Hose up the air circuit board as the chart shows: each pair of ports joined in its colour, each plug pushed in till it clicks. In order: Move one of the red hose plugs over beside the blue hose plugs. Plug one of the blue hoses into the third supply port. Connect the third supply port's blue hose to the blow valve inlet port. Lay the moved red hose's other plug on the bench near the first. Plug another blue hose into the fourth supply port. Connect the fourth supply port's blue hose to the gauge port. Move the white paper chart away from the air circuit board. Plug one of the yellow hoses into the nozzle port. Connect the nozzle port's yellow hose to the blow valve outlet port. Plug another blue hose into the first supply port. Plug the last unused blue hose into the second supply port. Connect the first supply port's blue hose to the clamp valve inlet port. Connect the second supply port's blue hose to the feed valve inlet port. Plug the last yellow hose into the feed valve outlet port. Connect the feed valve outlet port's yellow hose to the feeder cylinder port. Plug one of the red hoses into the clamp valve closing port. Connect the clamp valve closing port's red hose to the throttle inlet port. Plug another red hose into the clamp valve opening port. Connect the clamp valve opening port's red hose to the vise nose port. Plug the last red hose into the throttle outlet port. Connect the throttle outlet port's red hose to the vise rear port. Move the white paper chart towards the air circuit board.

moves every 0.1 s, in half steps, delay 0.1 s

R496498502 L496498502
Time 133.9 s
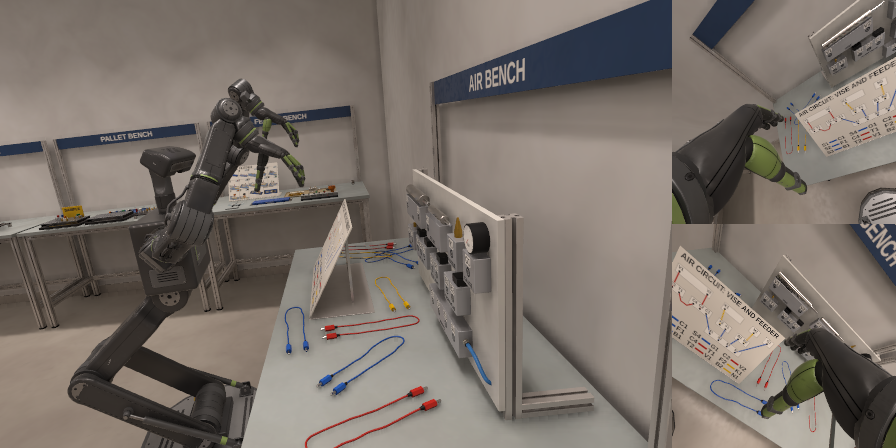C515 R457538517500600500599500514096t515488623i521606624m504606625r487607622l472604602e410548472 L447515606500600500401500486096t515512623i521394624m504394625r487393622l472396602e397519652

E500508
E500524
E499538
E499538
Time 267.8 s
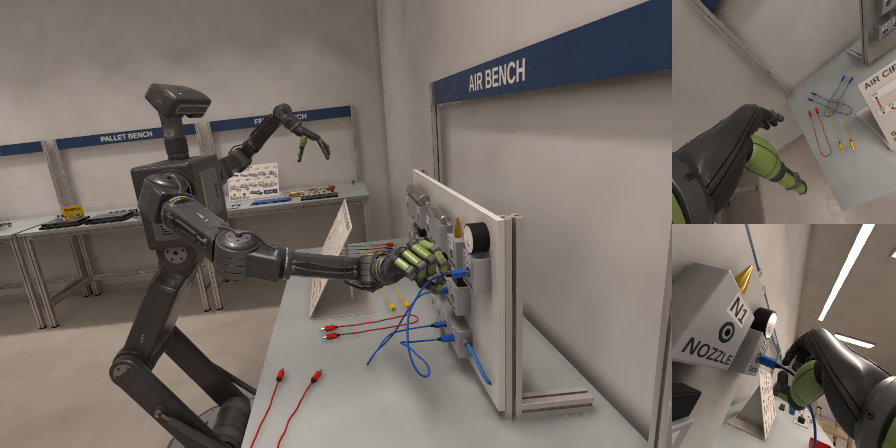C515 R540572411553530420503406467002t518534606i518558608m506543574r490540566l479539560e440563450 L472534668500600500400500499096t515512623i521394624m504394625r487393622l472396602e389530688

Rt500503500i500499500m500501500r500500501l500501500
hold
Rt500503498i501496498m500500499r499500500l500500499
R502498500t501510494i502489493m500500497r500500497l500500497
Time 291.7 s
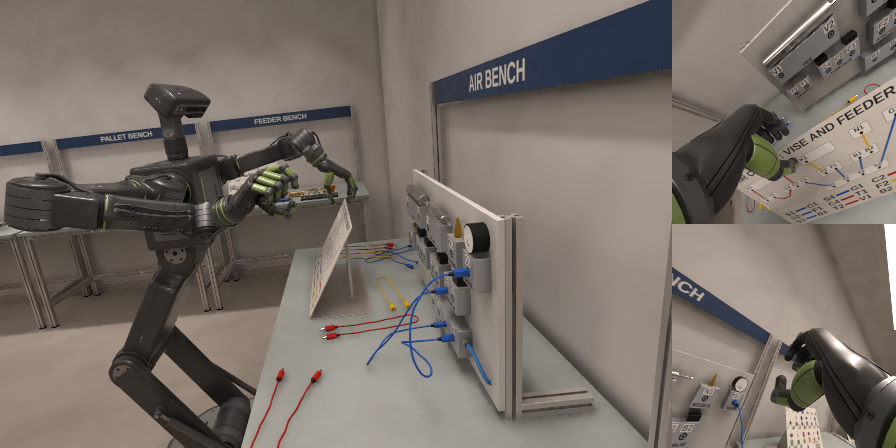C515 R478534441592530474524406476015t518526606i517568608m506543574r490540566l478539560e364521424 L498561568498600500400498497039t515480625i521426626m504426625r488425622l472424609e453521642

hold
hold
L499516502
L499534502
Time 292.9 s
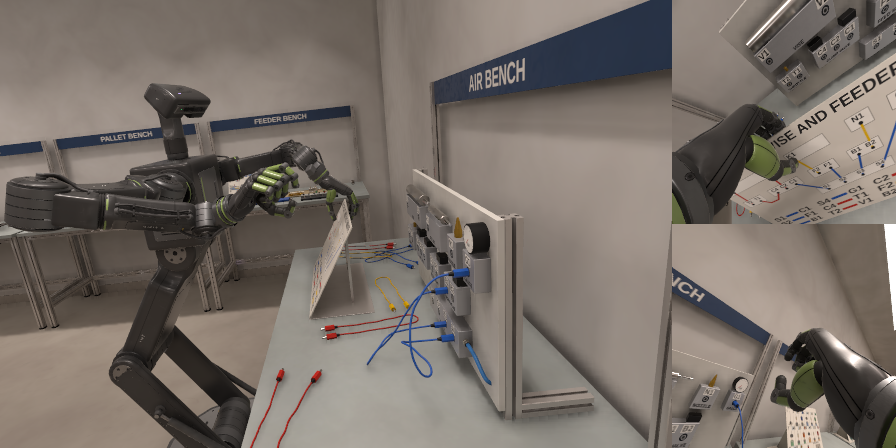C515 R478534441591530474524406476015t518526606i517568608m506543574r490540566l478539560e365521423 L498576568498600500400498497039t515480625i521426626m504426625r488425622l472424609e454528642

hold
hold
Lt500494500i500506500m500505500r500505500l500506500
hold
Lt500494500i500506500m500505500r500505500
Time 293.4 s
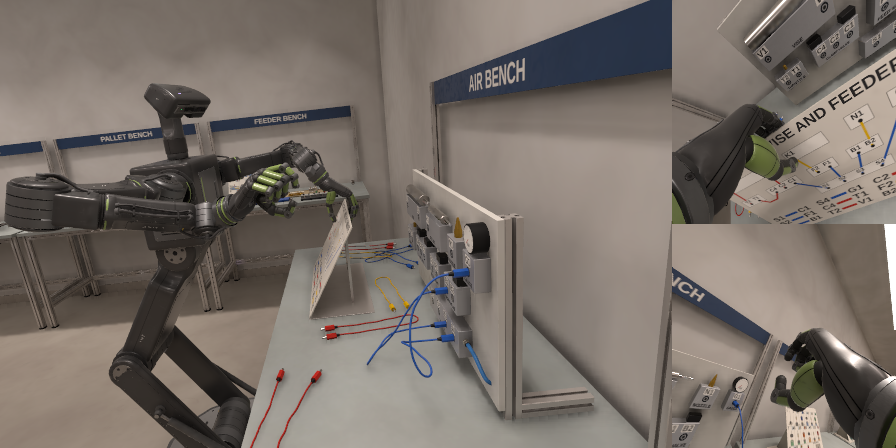C515 R478534441591530474524406476015t518526606i517568608m506543574r490540566l478539560e365521423 L497576568498600500400498497031t515476625i521430626m504430625r488429622l472428609e454528642

Lt500495500i500506500m500505500r500505500l500505500
Lt500496500i500506500m500505500r500505500l500505500
Lt500496500i500506500m500505500r500505500l500505500
Lt500496500i500506500m500505500r500505500l500499500
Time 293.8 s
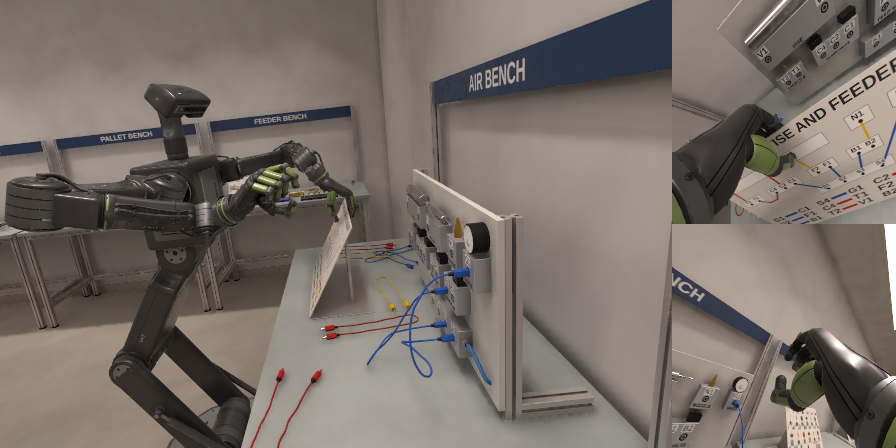C515 R478534441591531474524406476015t518526606i517568608m506543574r490540566l478539560e365521423 L498576568498600500400498497019t515471625i521437626m504436625r488435622l472433609e454528642

Lt500496500i500506500m500505500r500505500
Lt500495500m500505500r500505500
Lt500495500i500501499m500505500r500506500
Lt500495500m500505500r500506500
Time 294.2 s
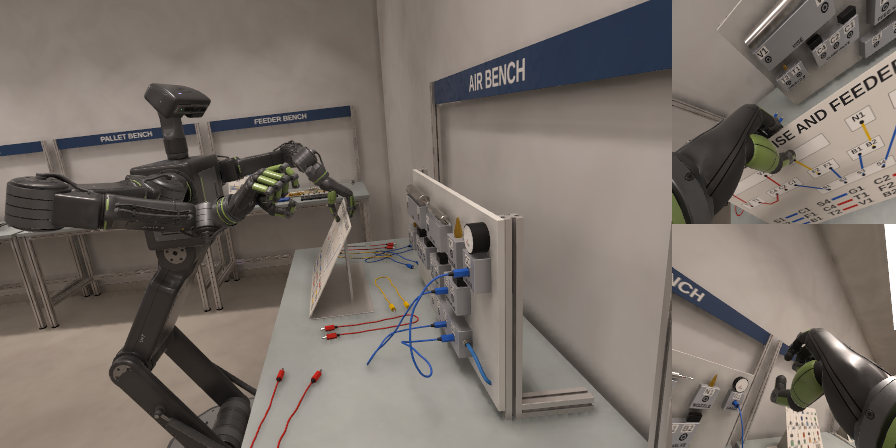C515 R478534441591530474524406476015t518526606i517568608m506543574r490540566l478539560e365521423 L498576568498600500400498497009t515466625i521441626m504442626r488441622l472431609e454528642

Lt500495500m500505500r500506500
Lt500495500m500506500r500501499
Lt500495500m500503500r500499499
Lt501486494i500507498m500504497r500504498l500501500
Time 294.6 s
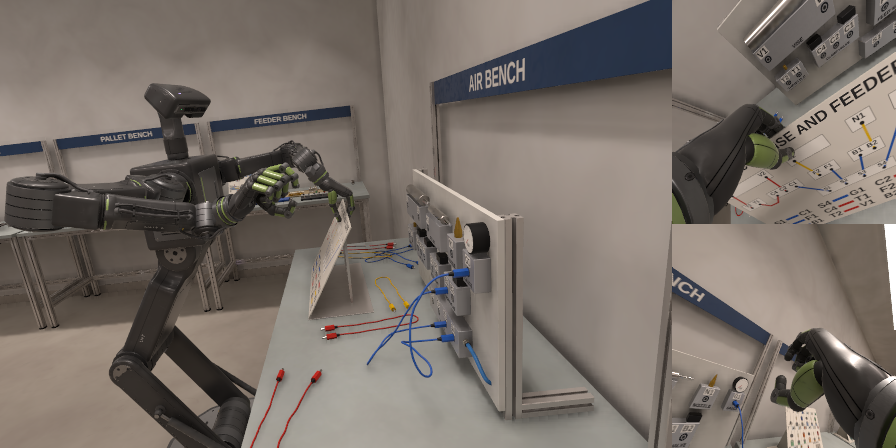C515 R478534441591530474524406476015t518526606i517568608m506543574r490540566l478539560e365521423 L498576568498600500400498497004t515462625i521441625m504445627r487443622l472431609e454528642

Lt503472486i499514495m501508495r501505498
L494496501t505462477i499520491m501512493r501507497l501502500
L486490501i499517492m501512493r501507497l501502500
L469482501t505465479i498517492m500513493
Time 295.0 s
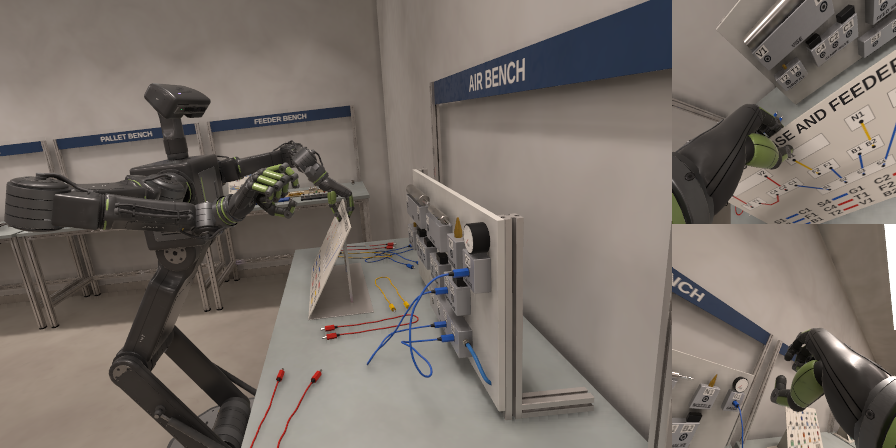C515 R478534441591531474524406476015t518526606i517568608m506543574r490540566l478539560e365521423 L496576568498600500400498497000t516458623i525445624m505445626r488443622l473432609e454528643

L452474500l500502500
L440472501i496517492
L438472501t505466480m502513493l500502500
L447470501
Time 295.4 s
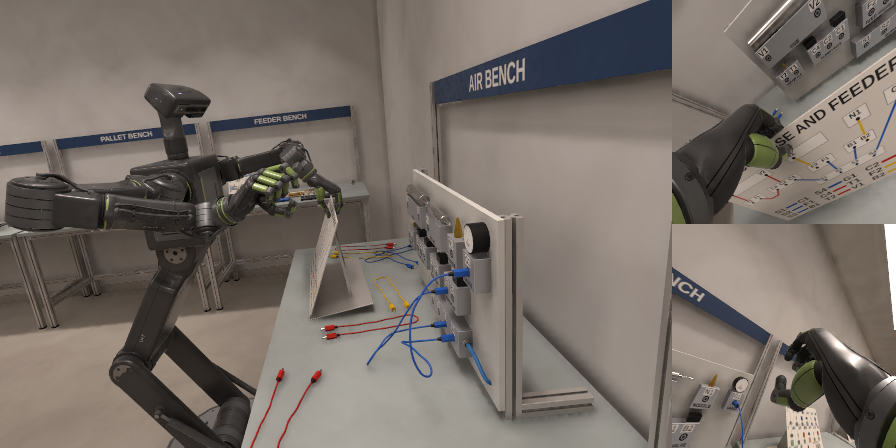C515 R478534441592530474524406476015t518526606i517568608m506543574r490540566l478539560e365521423 L485571567498600500400498497000t515457623i517445624m503446625r487445621l473434609e453526644

L461464500e497470497
L475450500i503519491r500501500l500502500e497466495
L488434501t503467480r500500501e495462495
L496440501
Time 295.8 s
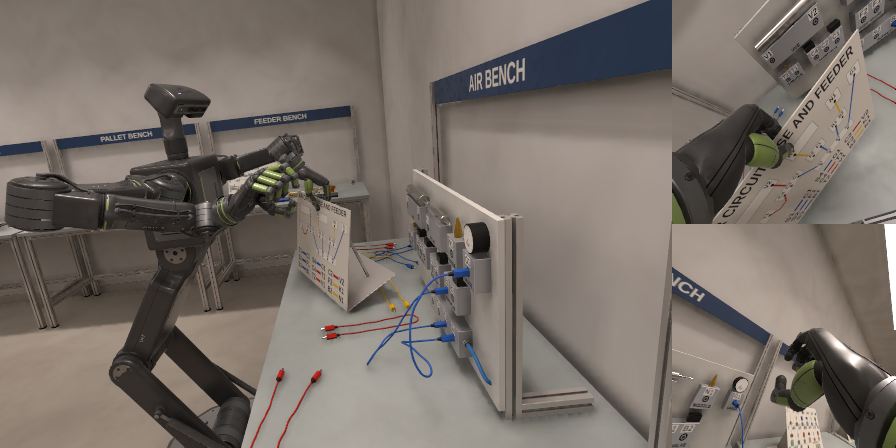C515 R478534441591531474524406476015t518526606i517568608m506543574r490540566l478539560e365521423 L479562567499600500400499496000t521457623i524443625m506450624r488449620l472436609e452519644

L499468502t497467480m499507496r500501500l500502500
L499490502t497466480i494519491m499509496r500502499
hold
Lt498467480m501512493r501506497l500502500
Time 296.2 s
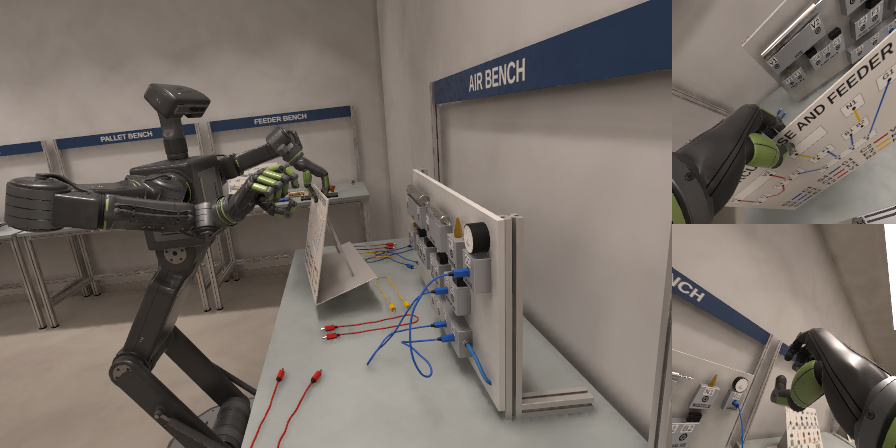C515 R478534441591530474524406476015t518526606i517568608m506543574r490540566l478539560e365521423 L479558567498600500400498497000t519456623i521444625m504447625r487448621l472438609e452518643

hold
Lt499469482i500521490r500501500
L490496502i501522489m499509495l501502500
L480496501502502500500
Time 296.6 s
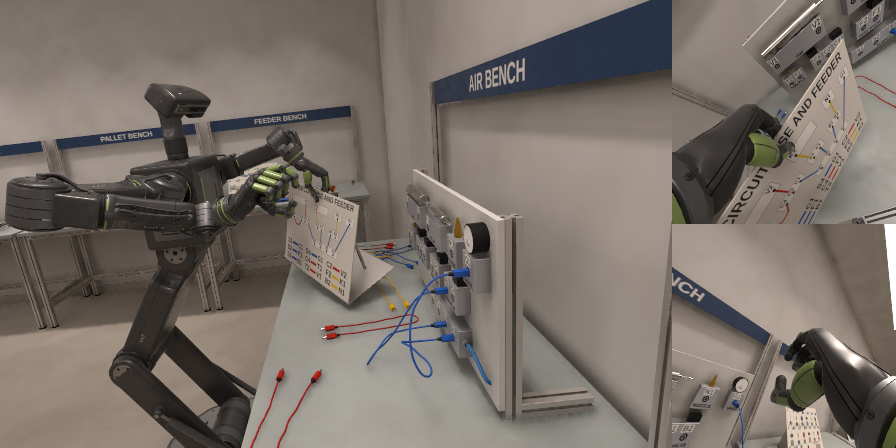C515 R478534441591531474524406476015t518526606i517568608m506543574r490540566l478539560e365521423 L479558567498600500400498496000t521456623i522442625m507450623r488452619l472440609e452518643

L468494502500504500500t495469481m498507497
L455494501500506500500
L445494501500508500500t496470482m499510495r500501500l500502500
L436496501500510500500
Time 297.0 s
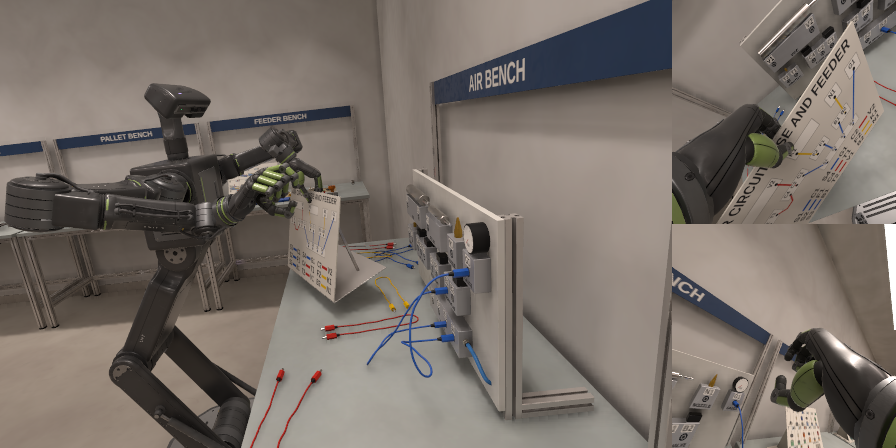C515 R478534441591531474524406476015t518526606i517568608m506543574r490540566l478539560e365521423 L470558567498600500400498501000t519455622i519442625m504448625r488452619l473442609e451517644

L436496501500512500500
L445496501500514500500
L461494501500512500500t496470482i501523488m501510494r501501500l500502500
L478496501500510502500
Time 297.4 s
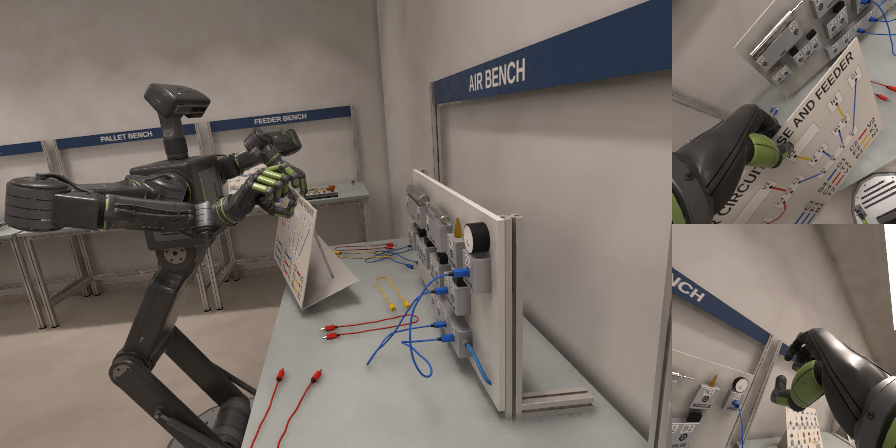C515 R478534441592530474524406476015t518526606i517568608m506543574r490540566l478539560e365521423 L459558567499600500400499510000t518455622i519442625m503449624r488453619l473443609e451516644

L490508500499508502500t495471483m502509495
L494532501498504500500
L497544503i500523489r500502499l500502499e504522501
L497540503e504516499
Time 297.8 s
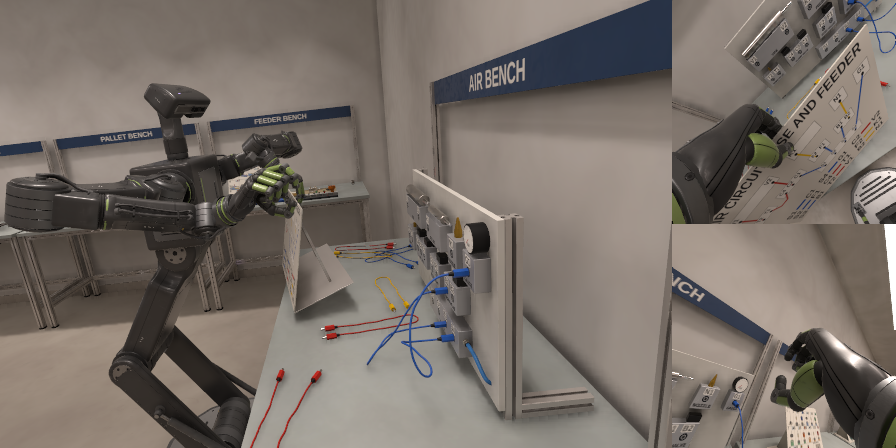C515 R478534441591531474525406476015t518526606i517568608m506543574r490540566l478539560e365521423 L458564566498600500401498513000t519455623i520443624m506448625r489452620l473445609e451520645

L502528501
L515520500t494471483r500503499
L529518499
L540514496
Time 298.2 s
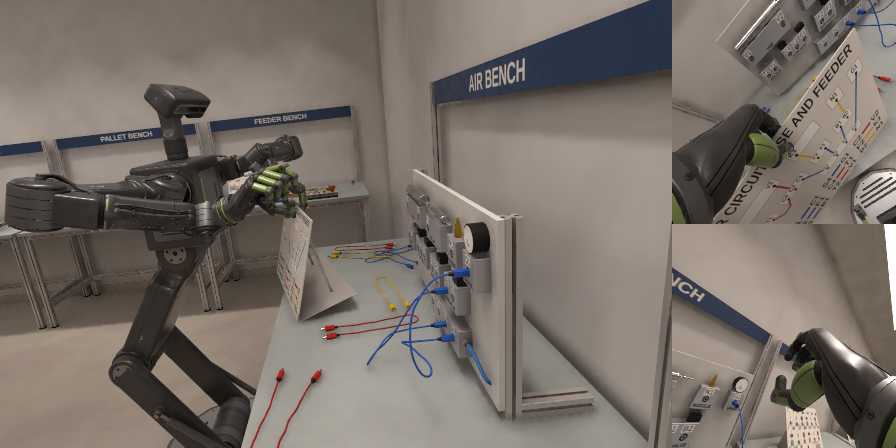C515 R478534441591530474524406476015t518526606i517568608m506543574r490540566l478539560e365521423 L462570566498600500401498513000t518455623i519443625m506448625r488453620l473447608e452523646

L546514495t493471483i501524488r500500499
L548516494
L542518496
L534516498t492472483r501505498
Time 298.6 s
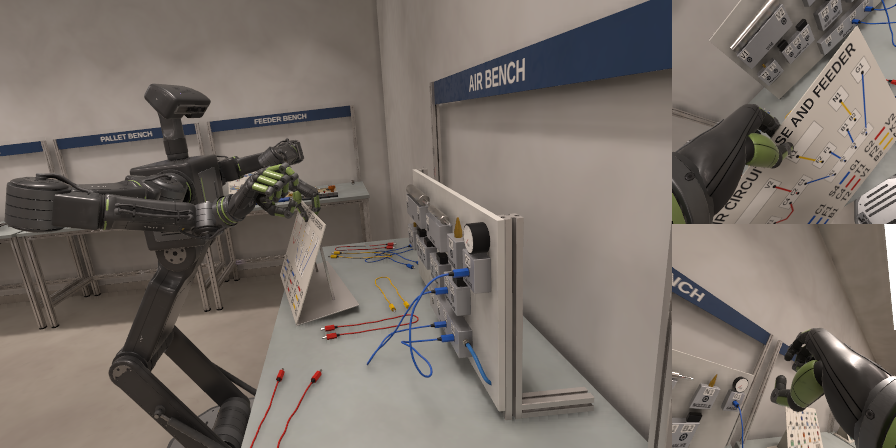C515 R478534441591531474524406476015t518526606i517568608m506543574r490540566l478539560e365521423 L472574565497600500401497513000t518455623i519442625m506447625r488451620l473447608e452527645

L524512498
L516506500
L506504500t492470483i500523489
hold
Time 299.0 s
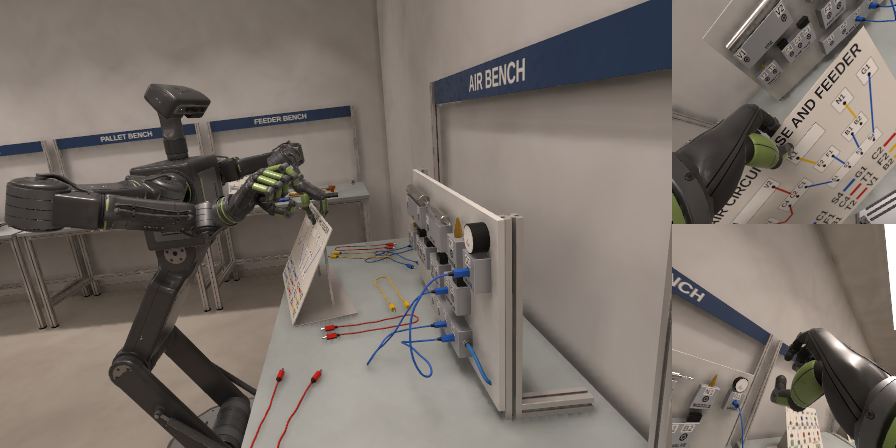C515 R478534441591530474524406476015t518526606i517568608m506543574r490540566l478539560e365521423 L476576564496600500401496513000t518456623i520443624m506448625r488451621l473447608e453529645

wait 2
L499500502t495484493i500512495m499505497r501502499
Lt500499500i499500500m500501500r500501500
Lt500502500i500498500m500498500r500498500l500498500
Lt499504500i500497500m501496500r500495500l500495500
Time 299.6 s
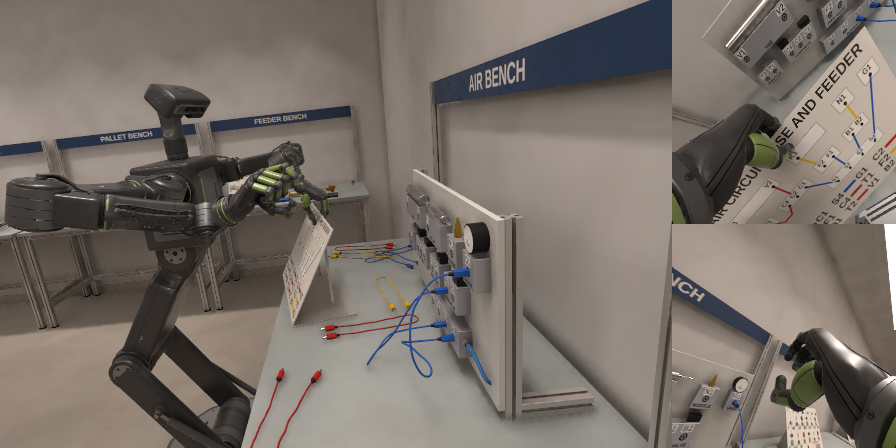C515 R478534441591531474524406476015t518526606i517568608m506543574r490540566l478539560e365521423 L477576564497600500401497513000t519458623i520440625m505446626r488450621l473447608e453529645

L496500501t498513500i501490500m501491498r499481501l499489501
Lt497519501i501485500m500483500r500480500l499485501
Lt497516501i501484500m499487500r500487500
Lt498508501i500496500r500495500l501492500
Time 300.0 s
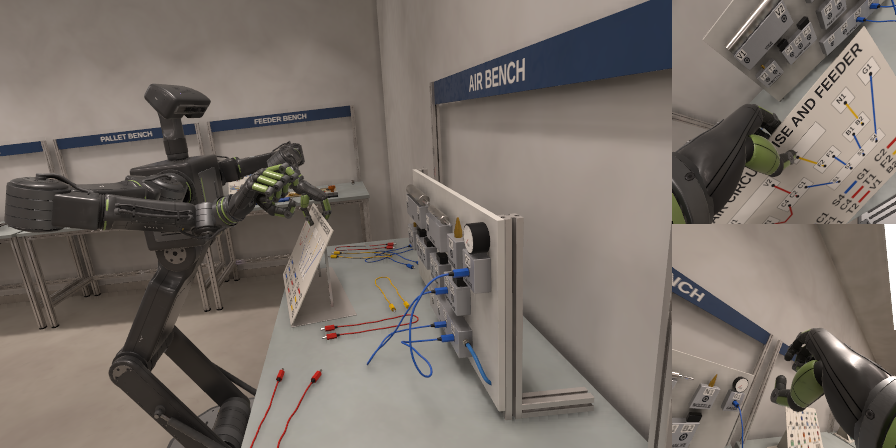C515 R478534441591530474524406476015t518526606i517568608m506543574r490540566l478539560e365521423 L476577564498600500401498513030t516474624i521426625m506432625r487431621l472432609e453529645

Li500504500m498499500l501496500
hold
L500486502i500504500
L502464501
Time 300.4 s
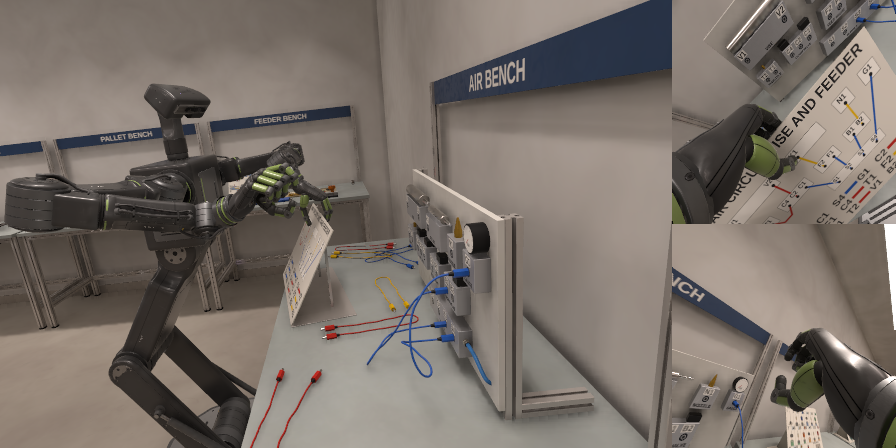C515 R478534441591530474524406476015t518526606i517568608m506543574r490540566l478539560e365521423 L476576564498600500401498513031t515476624i521430625m504431625r487430622l472428609e453528645

L502440501e497462495
L497422503e493450498
L492430502i500501500
L494464501
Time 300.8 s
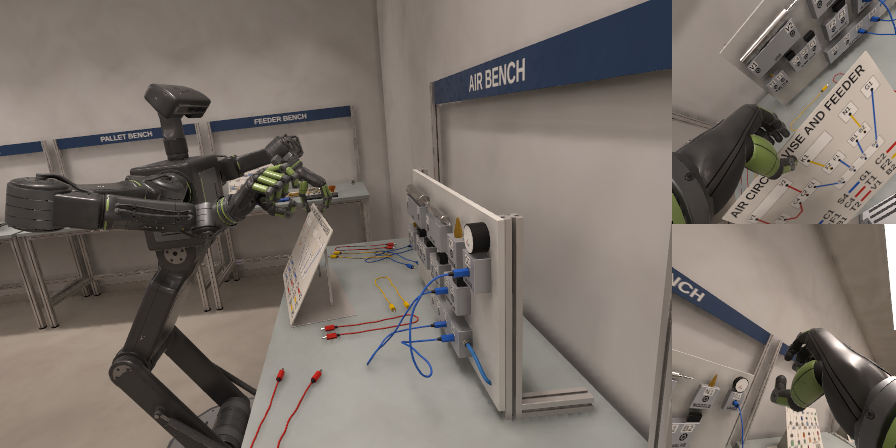C515 R478534441592530474524406476015t518526606i517568608m506543574r490540566l478539560e365521423 L476562564498600500401498513031t515476624i521430625m504431625r487430622l472428609e451520645

hold
hold
hold
hold
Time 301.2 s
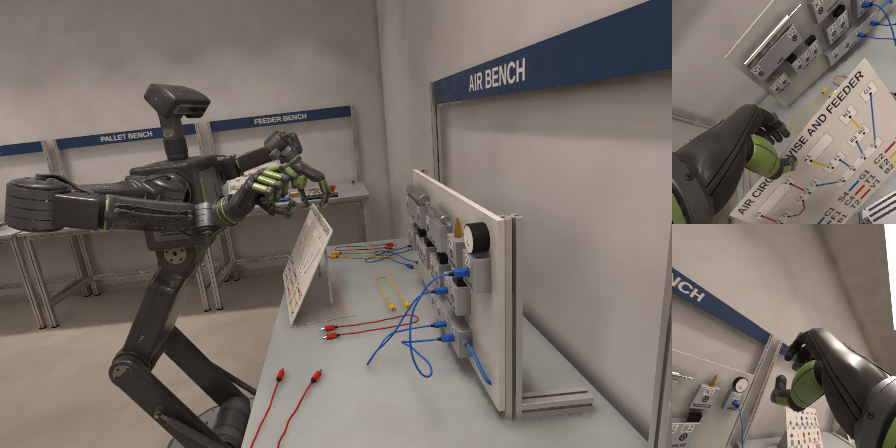C515 R478534441591531474524406476015t518526606i517568608m506543574r490540566l478539560e365521423 L476561564498600500401498513031t515476624i521431625m504431625r487430622l472428609e451520645

L497498503
Lt500503501i500495502m500504498r500501499
Lt499514502i498483502m501516487r501512493l501505499
Lt500527501i496472500m502526467r502526476l504520489
Lt500531498i495471497m502519461r503529456l507534469
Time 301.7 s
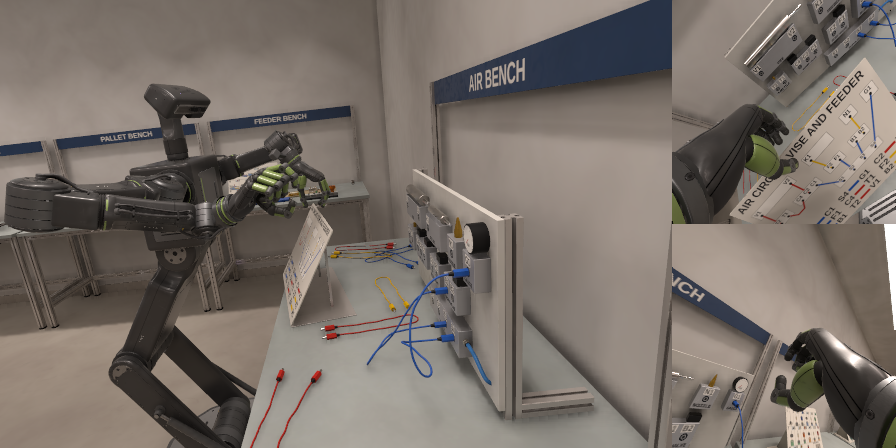C515 R478534441591530474524406476015t518526606i517568608m506543574r490540566l478539560e365521423 L476561564498600500401498513043t514489627i519414627m505447611r488444613l474436607e451520645

Lt501523496i496480496m501509468r502517457l506527458
Lm501501481r501504470l501511465
Lm500501491r500499490l500500480
Lt500502500i500499500m500500495r500500498l500499495
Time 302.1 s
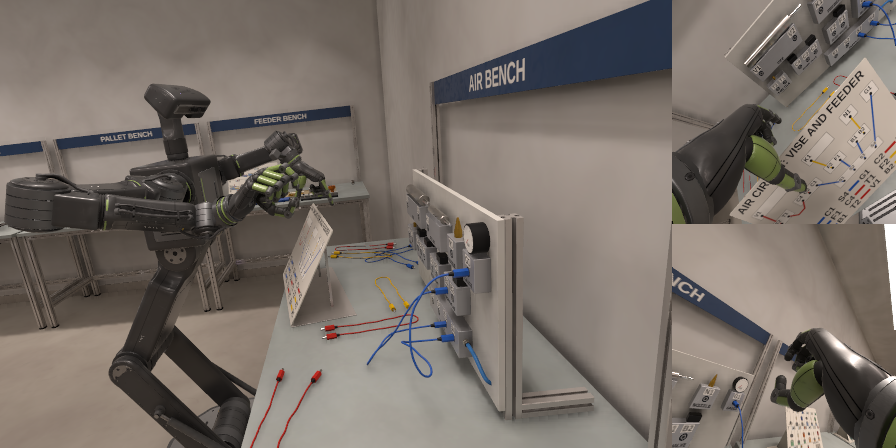C515 R478534441591530474524406476015t518526606i517568608m506543574r490540566l478539560e365521423 L476561564498600500401498513071t515512623i515395624m506456576r490460569l478461563e451520645

Lm500500498r500499497l501500497
hold
B502498495
B506494484
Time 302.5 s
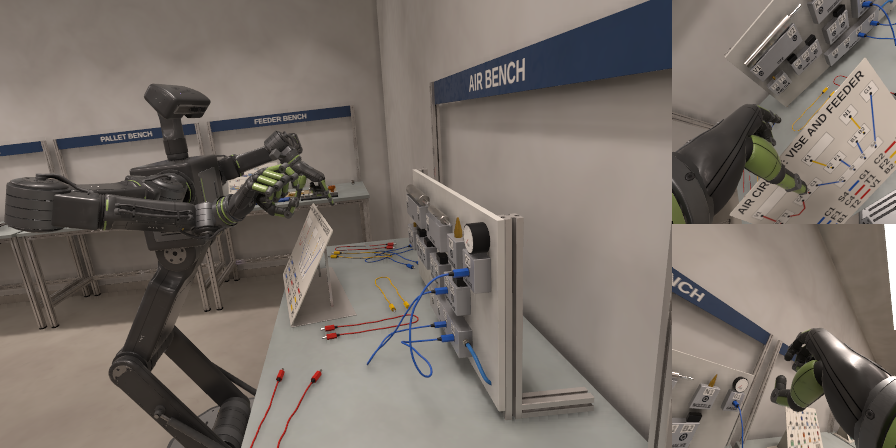C515 R478533441591530473524406476015t518526606i517568608m506543574r490540566l478539560e364521423 L476561564498600500401498514072t515512623i515394624m506456575r490460566l479461560e452520644

B513488468
B519483453
B523478441
B526475433
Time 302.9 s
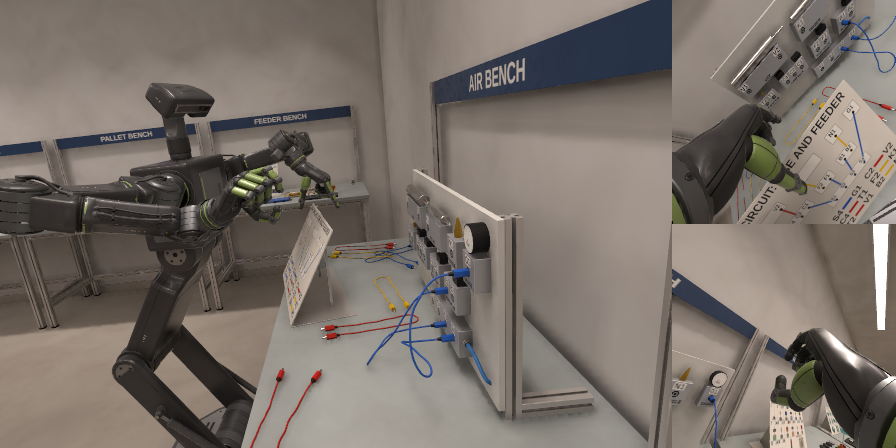C515 R469533422587530461521406473015t518526606i517568608m506543574r490540566l478539560e355521419 L484561544498600500404498526072t515512623i515394624m506456575r490460566l479461560e470520626

R499500498 B528473430
B527473430
B525475435
B522479443
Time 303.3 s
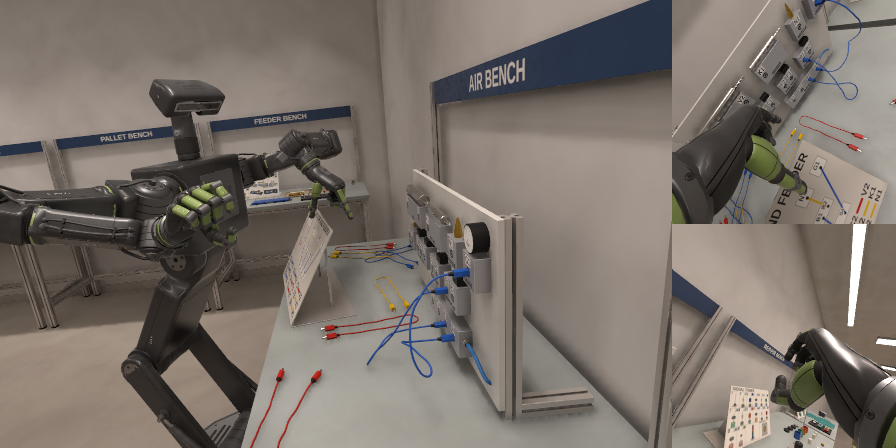C515 R452534392577531445515406469015t518526606i517568608m506543574r490540566l478539560e339521414 L491561509498600501411498545072t515512623i515394624m506456575r490460566l479461560e494520593

B518484455
B512489469
B506495486
hold
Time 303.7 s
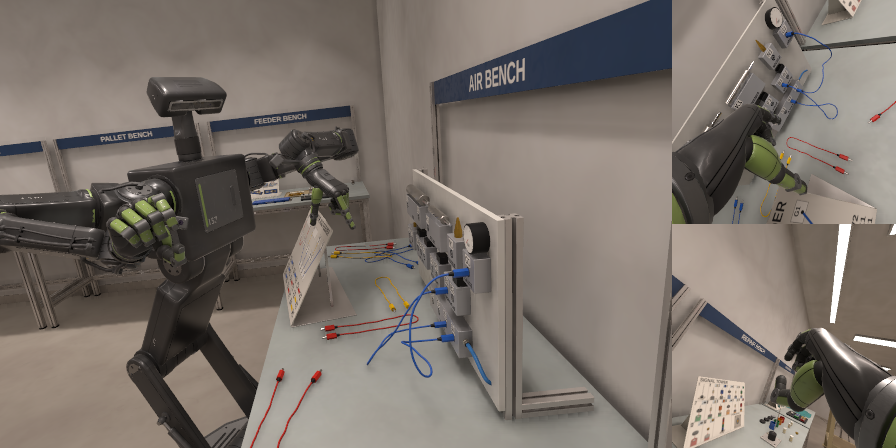C515 R441534380572531437512406468015t518526606i517568608m506543574r490540566l478539560e331521413 L492561492498600501416498554072t515512623i515394624m506456575r490460566l479461560e503520577

hold
hold
hold
hold
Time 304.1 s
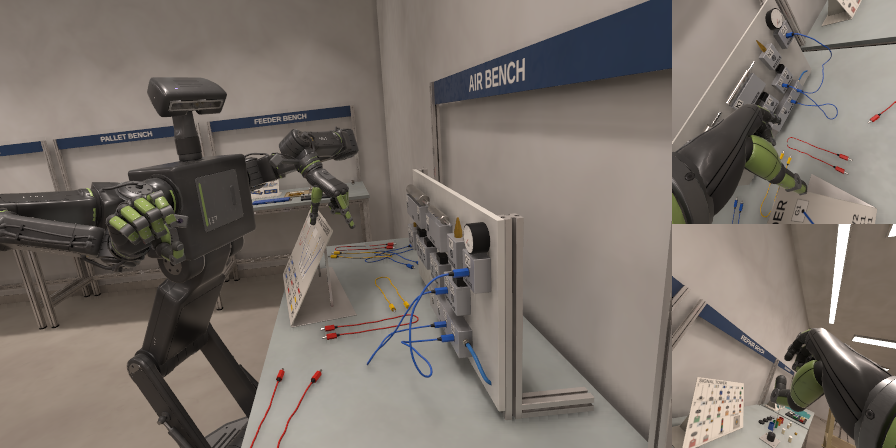C515 R441533381572530437512406468015t518526606i517568608m506543574r490540566l478539560e331521413 L492561494498600501416498554072t515512623i515394624m506456575r490460566l479461560e503520577

hold
hold
hold
hold
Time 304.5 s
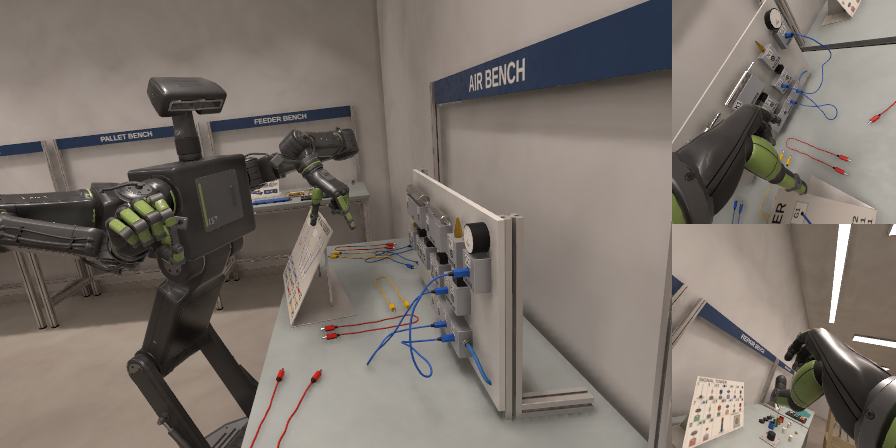C515 R441534381572531437512406468015t518526606i517568608m506543574r490540566l478539560e331521413 L492561493498600501416498554072t515512623i515394624m506456575r490460566l479461560e503520577

L512496490495508491500t500494501i500503501
L530492476492516481500t500484501i500512502
L545488463490524469500t500484499
L556486457490530459500t500487495i500513498
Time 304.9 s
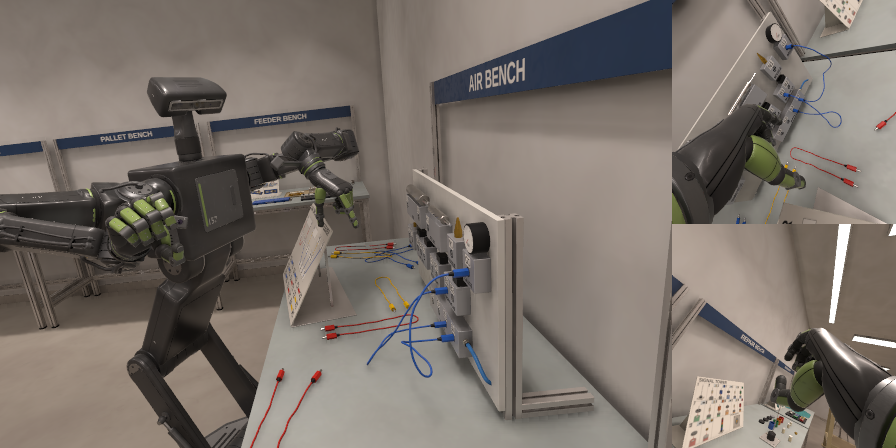C515 R441534381572531437512406468015t518526606i517568608m506543574r490540566l478539560e331521413 L498560488511599496423511562053t515499624i515405626m506456574r490460566l479461560e503521577

L556484457493532454500t500489488i500511491
L552482463497532451500t501489484i500512485e500500500
L546480468499532452500t501489488i501511485e498494501
L543478470504530451500t501487493i501510490e500494503
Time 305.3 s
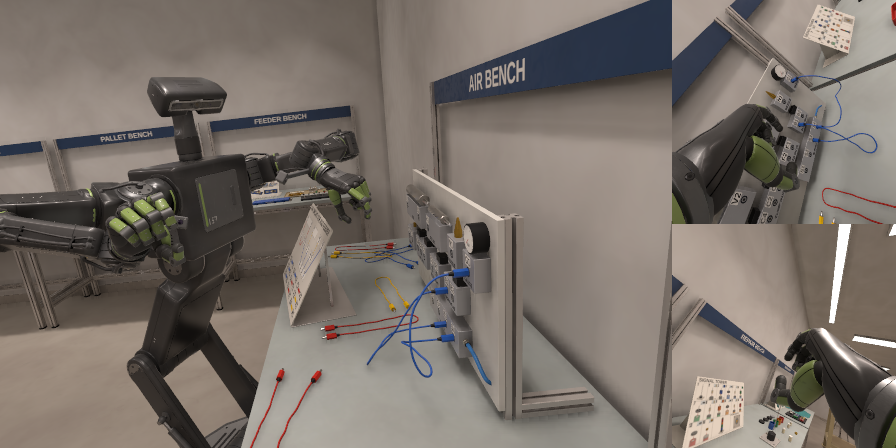C515 R441534381572530437512406468015t518526606i517568608m506543574r490540566l478539560e331521413 L511556479543590488448535577031t517485609i516420612m506456574r490460566l479461560e503521577

L538478474507530451500i501510496e500498503
L532478476509530451500t500495498i500501499m500500499l500500499e500496503
L528480480512530452500t501490497i501506497m500500497r500500498l500500498e499494506
L522482482513530453500t500501500i500503500m500501500r500501500l500500499e498490504
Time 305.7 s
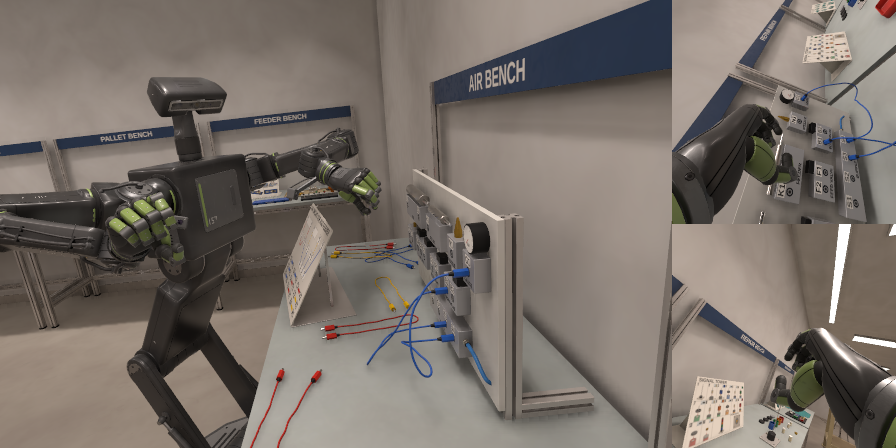C515 R441534381572530437512406468015t518526606i517568608m506543574r490540566l478539560e331521413 L519551473569570482481542589018t517474606i517427607m506456573r490460566l479461559e503519577

L519482485515530455500m500500501
L514482486518530455500t500501500i501504500m500500501r500500501
L509484485519532456500t501488496i502512495m500500497r500499498l500499498
L506486485520534458500t500500501i500499500m500500501r500499500l500500501
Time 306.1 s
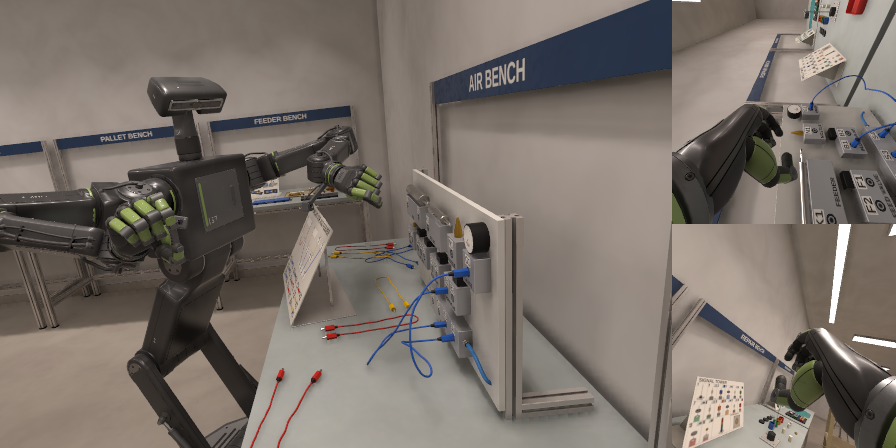C515 R441534381572530437512406468015t518526606i517568608m506543574r490540566l478539560e331521413 L523546468584547473514530594011t517472605i518435606m506457573r490460565l479461559e502517578

L501490489517536461500t500503501i499496502m500500501
L497494490514538460500
L491500492510538458500e500508516
L488504494508536455500
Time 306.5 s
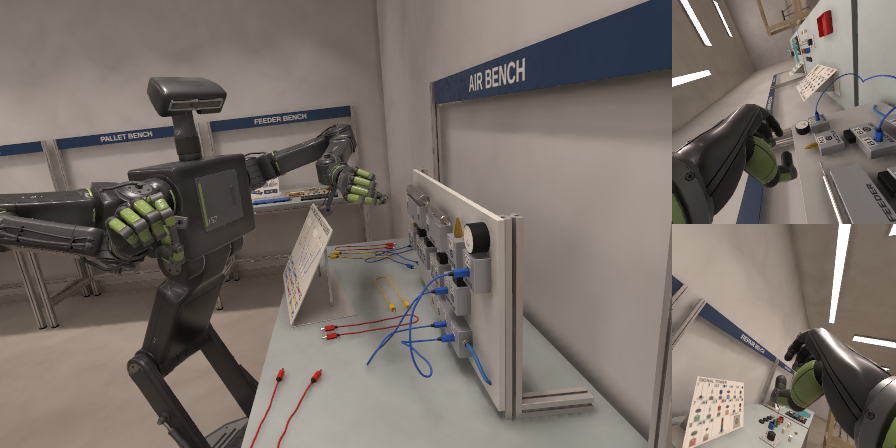C515 R441534381572531437512406468015t518526606i517568608m506543574r490540566l478539560e331521413 L523544464585525454545510589016t517474606i517431608m506457574r490459566l479461560e502516582

L485510497508534455500
L484512500506532454500
L483516501508530452500
L483520504511530453500
